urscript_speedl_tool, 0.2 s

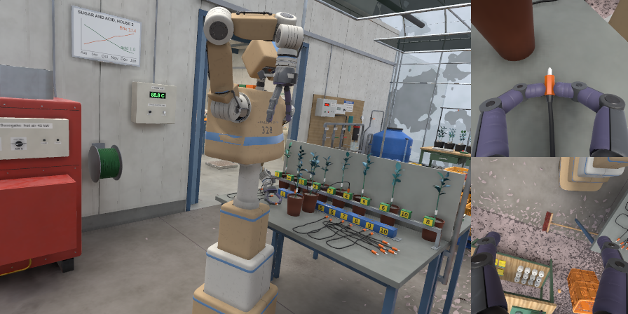R 141 43 956, 0 100 0, 52 0 86, 126, tips 0 -74 146, 0 74 147. L 299 599 1762, 31 58 -76, -92 -1 -39, 7, tips 0 12 130, 0 -11 130. Base. Camera 625, 2 18 98, 100 -9 0

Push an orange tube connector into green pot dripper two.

speedl(in_tool([0.000, 0.000, 0.000, 0.00, 0.00, 0.00]), a=5) # right
rq_move(0) # right
set_thumb([0.000, 0.000, 0.000]) # right
set_index([0.000, 0.000, 0.000]) # right
speedl(in_tool([0.000, 0.000, 0.000, 0.00, 0.00, 0.00]), a=5) # left
rq_move(255) # left
set_thumb([0.000, 0.021, 0.016]) # left
set_index([0.000, -0.024, 0.020]) # left
set_base([0.000, 0.000, 0.00])
